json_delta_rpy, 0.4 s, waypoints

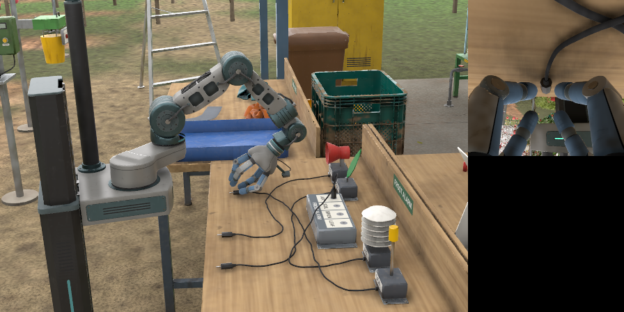R 411 101 39, -72 10 -68, -58 -63 52, 38, tips 0 -29 157, 29 0 158, 0 28 158, -29 0 158. Base. Camera -72 -1852 847, 22 92 -33, 97 -25 -4

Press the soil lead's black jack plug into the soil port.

{"arm": {"position": {"x": 0.7, "y": 0.3, "z": -11.4}, "rotation": {"roll": 0.2, "pitch": 1.0, "yaw": -0.3}, "grip": 0.13, "thumb": {"thumb_x": 0.0, "thumb_y": 11.0, "thumb_z": 1.0}, "index": {"index_x": -8.7, "index_y": 0.0, "index_z": 0.0}, "middle": {"middle_x": 0.0, "middle_y": -6.0, "middle_z": 0.0}, "ring": {"ring_x": 7.9, "ring_y": 0.0, "ring_z": 0.0}}, "base": {"forward": -0.1, "left": 0.0, "turn_left": 0.0}}
